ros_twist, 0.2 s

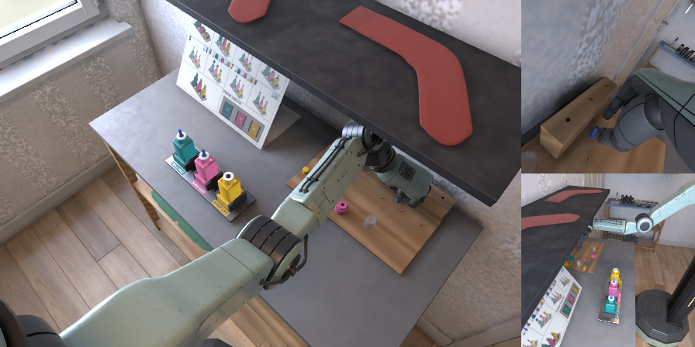R 807 103 76, 22 1 -98, 43 -90 8, 8, tips 19 37 149, 21 76 150, 7 52 89, -13 49 79. Base. Camera 237 -91 888, 30 46 -83, 83 -56 -1

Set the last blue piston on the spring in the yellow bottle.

twist: {linear: {x: 0.003, y: -0.001, z: -0.002}, angular: {x: 0.00, y: 0.00, z: 0.00}}
gripper: {position: 0.008}
thumb: {thumb_x: 0.000, thumb_y: 0.000, thumb_z: 0.000}
index: {index_x: 0.000, index_y: 0.000, index_z: 0.000}
middle: {middle_x: 0.000, middle_y: 0.000, middle_z: 0.000}
ring: {ring_x: 0.000, ring_y: 0.000, ring_z: 0.000}
cmd_vel: {linear: {x: 0.000, y: 0.000}, angular: {z: 0.00}}
